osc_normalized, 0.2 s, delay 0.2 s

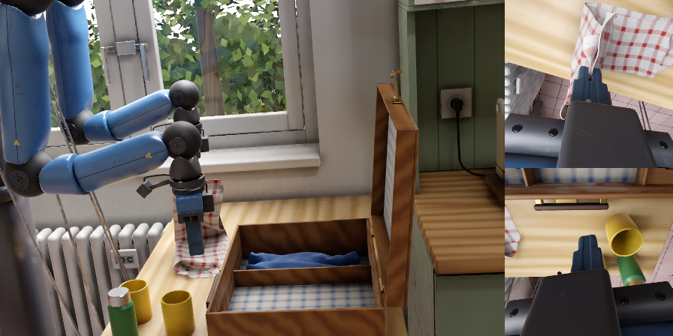R 326 -268 147, 0 0 -100, -3 -100 0, 0. L 331 108 171, 0 1 -100, -5 -100 -1, 3. Base. Camera 371 -1479 659, 7 96 -28, 99 -10 -10

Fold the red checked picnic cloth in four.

[0.000, 0.000, 0.000, 0.000, 0.000, 0.000, 1.00, -0.004, -0.094, -0.067, 0.005, -0.001, 0.014, 1.00, 0.000, 0.000, 0.000]
